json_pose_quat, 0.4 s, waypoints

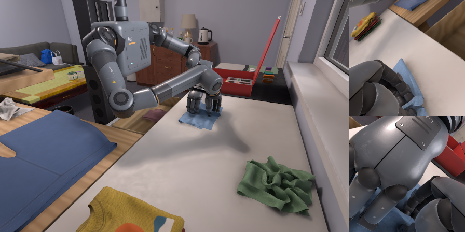R 528 -40 775, 1 1 -100, 5 100 1, 8, tips 17 37 121, 25 60 123, 6 63 124, -14 60 121. L 439 -39 775, -1 -1 -100, 5 100 -2, 10, tips 18 -37 122, 25 -62 123, 6 -65 123, -14 -62 121. Base. Camera 670 -877 1199, -32 82 -47, 93 37 0
{"right": {"position": [0.528, -0.040, 0.775], "rotation": [0.002, 0.023, 1.000, 0.003], "gripper": 0.008, "thumb": [0.017, 0.037, 0.121], "index": [0.025, 0.060, 0.123], "middle": [0.006, 0.063, 0.124], "ring": [-0.014, 0.060, 0.121]}, "left": {"position": [0.439, -0.039, 0.775], "rotation": [0.003, -0.026, -1.000, 0.008], "gripper": 0.010, "thumb": [0.018, -0.037, 0.122], "index": [0.025, -0.062, 0.123], "middle": [0.006, -0.065, 0.123], "ring": [-0.014, -0.062, 0.121]}, "base": [0.000, 0.000, 0.000]}

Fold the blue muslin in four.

{"right": {"position": [0.528, -0.041, 0.771], "rotation": [0.001, 0.023, 1.000, 0.001], "gripper": 0.027, "thumb": [0.016, 0.024, 0.123], "index": [0.026, 0.069, 0.124], "middle": [0.006, 0.069, 0.124], "ring": [-0.015, 0.069, 0.121]}, "left": {"position": [0.439, -0.038, 0.771], "rotation": [0.006, -0.025, -1.000, 0.005], "gripper": 0.028, "thumb": [0.016, -0.024, 0.124], "index": [0.026, -0.070, 0.125], "middle": [0.006, -0.070, 0.125], "ring": [-0.015, -0.070, 0.121]}}
